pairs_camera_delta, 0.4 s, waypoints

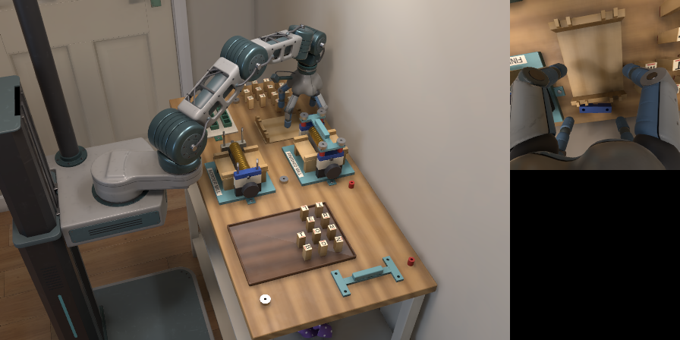R 148 -187 1804, -6 74 67, 59 -52 62, 129, tips 0 -74 157, 74 0 158, 0 74 158, -74 0 158. Base. Camera 1141, 0 -74 -68

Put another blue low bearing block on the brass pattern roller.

position x=+0 y=+23 z=+23 grip=-19 thumb thumb_x=+0 thumb_y=+12 thumb_z=+0 index index_x=-11 index_y=+0 index_z=+0 middle middle_x=+0 middle_y=-11 middle_z=+0 ring ring_x=+11 ring_y=+0 ring_z=+0 | base forward=+0 left=+0 turn_left=+0.0
